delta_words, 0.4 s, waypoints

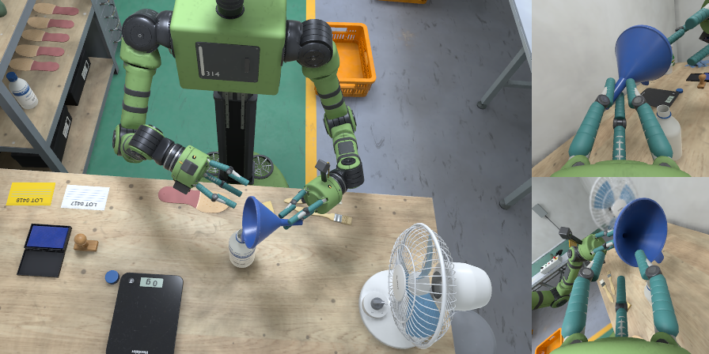R -13 879 422, 89 22 -41, -39 -13 -91, 51. L 104 908 371, -73 -20 -65, -64 -15 76, 20. Camera 1202, 5 88 47, 100 -6 0

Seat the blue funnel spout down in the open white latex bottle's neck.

R right 38 down 10 near 21 ccw 1 close 14 L right 0 tipleft 1 close 19
